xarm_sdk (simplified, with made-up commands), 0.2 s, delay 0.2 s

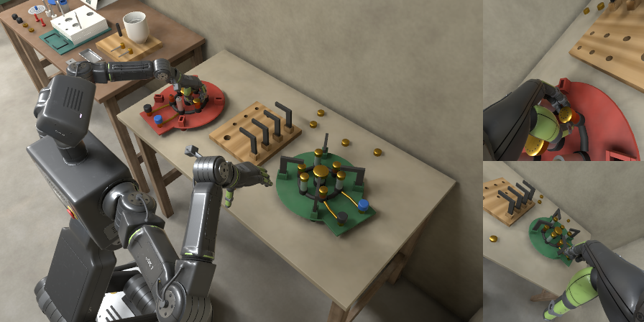R 298 -360 1154, 1 1 -100, 100 -1 1, 96, tips 15 -12 123, 21 106 124, 4 106 125, -13 107 122, -28 104 102. L 605 266 908, 1 0 -100, -96 29 -1, 22, tips 15 -29 124, 24 -67 125, 6 -65 124, -10 -43 56, -22 -42 51. Base. Camera -147 -887 2082, 42 50 -76, 72 -69 -6
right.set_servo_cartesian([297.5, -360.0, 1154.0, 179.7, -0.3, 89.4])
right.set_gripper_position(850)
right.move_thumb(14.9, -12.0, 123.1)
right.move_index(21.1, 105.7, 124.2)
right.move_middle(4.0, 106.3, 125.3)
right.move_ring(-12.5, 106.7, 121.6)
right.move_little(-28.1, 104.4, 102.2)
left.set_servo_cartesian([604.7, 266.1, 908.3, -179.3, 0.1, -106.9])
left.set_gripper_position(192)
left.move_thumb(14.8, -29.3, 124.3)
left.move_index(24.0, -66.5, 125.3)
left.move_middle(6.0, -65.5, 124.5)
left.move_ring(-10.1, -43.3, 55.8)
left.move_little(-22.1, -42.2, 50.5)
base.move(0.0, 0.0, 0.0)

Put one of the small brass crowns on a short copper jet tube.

right.set_servo_cartesian([297.8, -359.9, 1154.1, 179.7, -0.3, 89.4])
left.set_servo_cartesian([604.1, 265.7, 909.1, -179.5, 0.1, -106.9])
left.set_gripper_position(277)
left.move_thumb(14.8, -24.0, 124.3)
left.move_index(23.4, -72.4, 125.3)
left.move_middle(6.0, -71.4, 124.6)
left.move_ring(-10.4, -42.6, 56.0)
left.move_little(-21.6, -41.7, 50.8)
base.move(0.0, -0.1, 0.0)
